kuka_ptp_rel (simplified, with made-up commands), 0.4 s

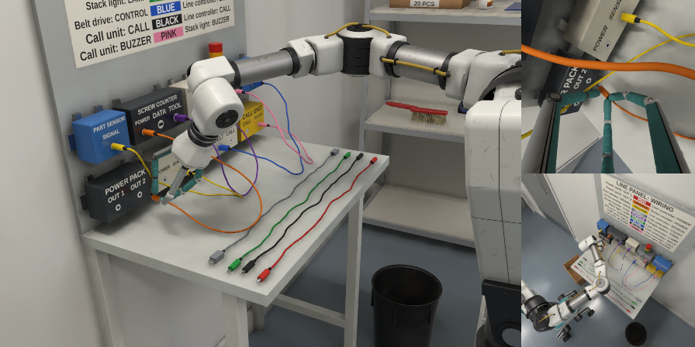R joints 103 18 -96 83 -118 69 66, 740 51 66, 59 5 -81, -80 -8 -59, 12, tips 0 -24 199, 7 4 196, -5 1 196. Torso joints 245. Base. Camera -56 759 584, 54 -73 -41, -81 -58 -4

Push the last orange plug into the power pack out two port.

PTP_REL {A1 -0.10, A2 -0.04, A3 0.05, A4 -0.39, A5 0.03, A6 -0.16, A7 -0.33}
GRIP(10.6)
